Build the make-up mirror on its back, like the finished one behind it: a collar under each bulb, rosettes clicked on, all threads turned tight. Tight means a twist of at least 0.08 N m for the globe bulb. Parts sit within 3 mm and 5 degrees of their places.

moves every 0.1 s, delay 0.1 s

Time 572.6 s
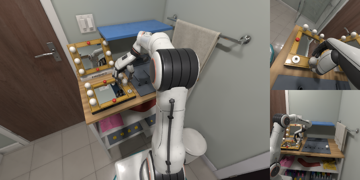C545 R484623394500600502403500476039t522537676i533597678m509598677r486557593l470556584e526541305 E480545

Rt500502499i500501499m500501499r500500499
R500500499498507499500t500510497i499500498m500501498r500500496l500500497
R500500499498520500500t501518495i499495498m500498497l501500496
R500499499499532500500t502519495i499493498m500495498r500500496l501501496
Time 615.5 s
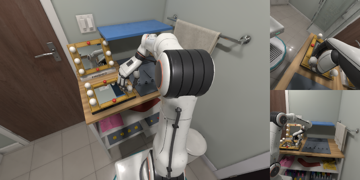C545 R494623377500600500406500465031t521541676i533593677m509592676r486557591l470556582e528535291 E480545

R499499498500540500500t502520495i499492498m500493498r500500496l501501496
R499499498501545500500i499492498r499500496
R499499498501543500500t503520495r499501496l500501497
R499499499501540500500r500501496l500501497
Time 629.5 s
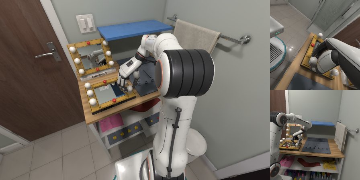C545 R494624377500600500406500466032t521540676i533594677m509593676r486557591l470555582e529535291 E480545

R499499498500542500500t502519495i499492498m500493498r500500496l501501496
R499499498500545500500r500501496
R499499498501542500500i499492499r500501496l500501497
R499499499502539500500t503519495r500501496l500501497
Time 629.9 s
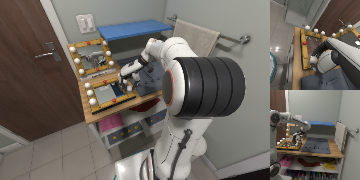C545 R494624377501600498402501519030t520541675i533593677m509592676r486557587l470557578e529533278 E480545

R499499499502536500500t504519495r500501496l500501497
R499499499502530500500r500501496l500501497
R499499499501526500500
R499500500501525500500r500502498l500501498
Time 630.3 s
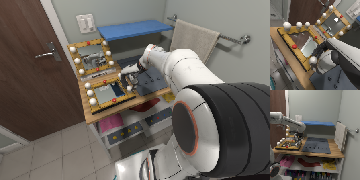C545 R494624377500600499428501569029t520541676i533592677m509592676r486558581l469558574e530532258 E480545

R499500500501524499500
R499499500501523499500
R499500500501521499500r499502499
R500500500501520499500
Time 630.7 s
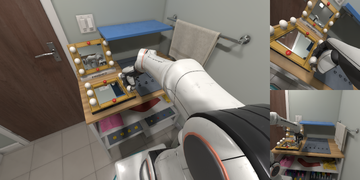C545 R494624377500600499453501588029t521541676i533592677m509592676r486560580l469559572e532533253 E480545

R500499500501520499500
R500500500500520500500
R500500501500521500500
R500500501500523499500
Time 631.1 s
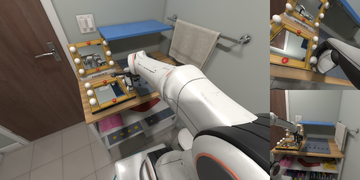C545 R494624377499600499482500598029t521541676i533592677m509592676r486561579l469559572e534533250 E480545

R500500501500524499500
R500500501500524499500
R500500501500526499500
R500499501500533498500
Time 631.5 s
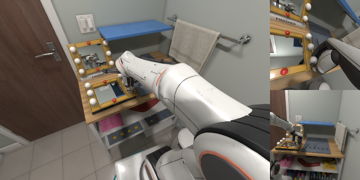C545 R494624377499600500517501599029t521541676i533592677m509592676r486561579l469559572e536533253 E480545

R501499501500541498500
R501499502500546499500t504520495i499490497m499492498
R501499502500550499500
R502499502499552499500
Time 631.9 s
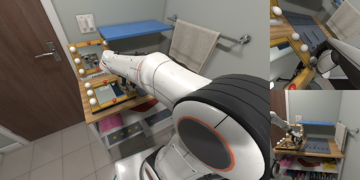C545 R494624377499600501569500572029t522541676i534592677m509591676r486561579l469559572e530532266 E480545

R502499501499553499500
R502499501499548499500
R502499501499540499500
R502499501499526499500
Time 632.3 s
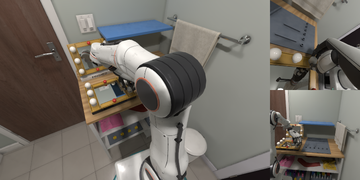C545 R494624377499600501600501498029t521541676i534592677m509590676r486561579l469559572e515536289 E480545

R502499500499511499500
hold
hold
Rt504515496i499494498m500495498
